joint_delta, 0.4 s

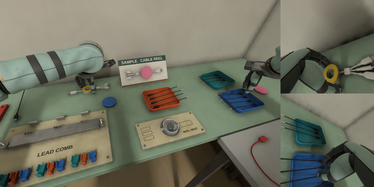R joints 114 96 -90 99 -131 81 -137, 624 -436 70, -1 0 -100, 85 -53 -1, 22, tips 13 22 105, 18 56 105, 4 56 105. L joints 110 45 -80 73 98 -114 137, 716 169 15, 0 0 -100, -67 -74 0, 56, tips 12 -5 104, 18 -73 105, 3 -74 105. Torso joints 79. Base. Camera 287 -8 368, 74 -7 -67, -7 -100 3

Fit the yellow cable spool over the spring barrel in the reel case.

R478459462297561416445500t500500500i500500500m500500500 L500500500500500500500501t500500500i500500500m500500500 B500500500
